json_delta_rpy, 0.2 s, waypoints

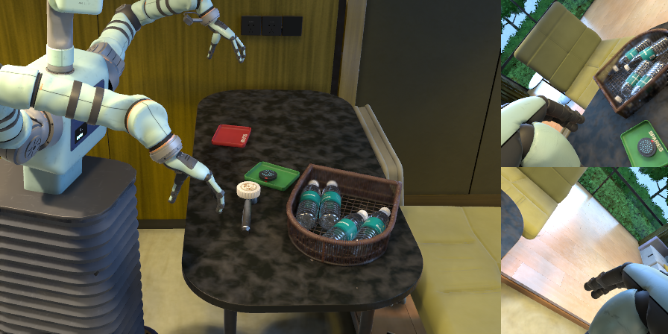R 498 -335 372, 0 0 -100, 100 0 0, 81, tips 13 -10 103, 18 89 104, 3 90 105. L 343 444 403, 0 0 -100, -100 0 0, 81, tips 13 10 103, 18 -89 104, 3 -90 105. Base. Camera 837 -1365 1041, -19 86 -48, 97 23 3

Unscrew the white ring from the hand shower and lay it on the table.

{"right": {"position": {"x": 0.1, "y": 0.0, "z": 0.0}, "rotation": {"roll": 0.1, "pitch": 0.3, "yaw": 0.0}}, "left": {"position": {"x": -10.3, "y": 34.4, "z": -23.3}, "rotation": {"roll": 0.2, "pitch": 0.1, "yaw": 0.0}}, "base": {"forward": 0.3, "left": 0.3, "turn_left": 0.0}}
